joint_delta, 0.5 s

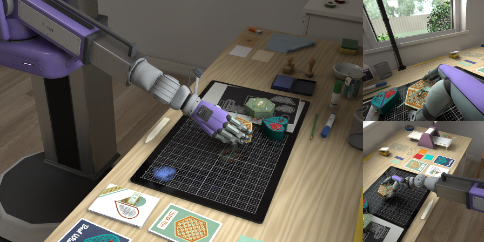R joints -82 76 127 50 -16 3, 79 784 72, -56 54 -62, 61 78 14, 76, tips 15 0 122, 21 92 122, 4 91 123, -13 88 120, -27 86 105. Torso joints 572. Camera 1092 1069 777, -76 -34 -55, -43 90 2

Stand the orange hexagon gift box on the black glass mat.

R507506502499491500477t500517499i499485501m500497500r500499500l500498501
